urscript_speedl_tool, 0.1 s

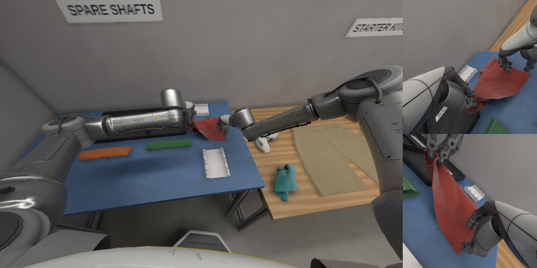R 122 580 533, -1 100 3, -35 -3 93, 35, tips 14 25 134, 25 76 135, 7 76 135, -12 77 132. L -60 493 533, 1 100 3, -30 3 -95, 0, tips 17 -42 135, 25 -55 136, 8 -54 135, -11 -52 132. Base. Head 5 48. Camera 626, 0 75 67, 100 0 0

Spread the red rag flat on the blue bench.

speedl(in_tool([-0.006, 0.007, 0.047, 0.00, 0.00, 0.00]), a=5) # right
rq_move(168) # right
set_thumb([0.000, 0.000, 0.000]) # right
set_index([0.000, 0.000, 0.000]) # right
set_middle([0.000, 0.000, 0.000]) # right
set_ring([0.000, 0.000, 0.000]) # right
speedl(in_tool([0.000, 0.000, 0.000, 0.00, 0.00, 0.00]), a=5) # left
rq_move(254) # left
set_thumb([0.000, 0.000, 0.000]) # left
set_index([0.000, 0.000, 0.000]) # left
set_middle([0.000, 0.000, 0.000]) # left
set_ring([0.000, 0.000, 0.000]) # left
set_base([0.000, 0.000, 0.00])
set_head([0.00, 0.00])
